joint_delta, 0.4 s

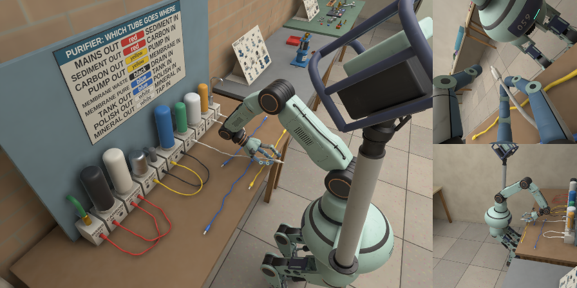R joints 10 42 96 -15 92 -11, 269 -128 855, -87 -13 -47, 47 7 -88, 29, tips 0 -52 147, 7 4 146, -7 3 146. Torso joints 204. Base. Camera 48 754 1766, 37 -63 -68, -86 -51 0

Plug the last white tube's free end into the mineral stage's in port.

R500500501500499500484t500517503i498499499m503499498 B500500500
